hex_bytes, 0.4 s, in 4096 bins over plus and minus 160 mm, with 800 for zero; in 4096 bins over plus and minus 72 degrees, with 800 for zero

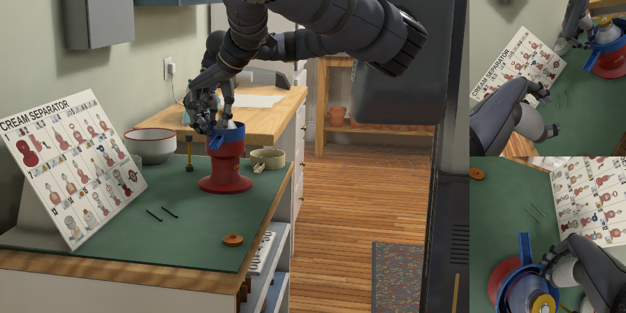R -68 347 1482, 20 96 17, -75 26 -61, 0, tips 15 40 124, 23 54 125, 6 54 125, -10 40 61, -21 39 55. L -45 269 1241, 0 100 0, 79 0 -61, 39, tips 15 -19 124, 23 -74 125, 6 -74 125, -10 -41 66, -21 -40 59. Base. Camera 517, 0 27 96, 100 0 0

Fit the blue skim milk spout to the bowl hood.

7F77F67D2800800800FFF8008008008008008008008008008018057ED7F980D7E3800800800800800800966800800800800800800800800800800800800800800800800800800
